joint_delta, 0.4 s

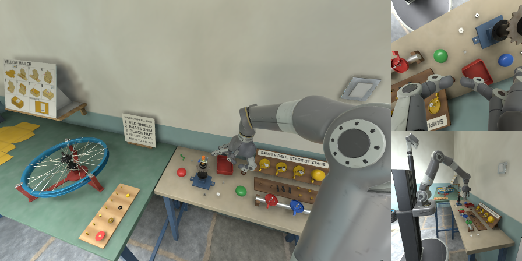R joints 19 18 33 108 -28 66 -59, 542 87 134, -1 3 -100, 51 86 2, 14, tips 0 -20 158, 30 124 157, 0 17 160, -30 124 158. Torso joints 652. Base. Camera 24 176 734, 76 17 -62, 22 -98 0

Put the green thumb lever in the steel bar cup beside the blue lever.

R407589536394420537404501t500500500i500500500m500500500r500501499 B500500500
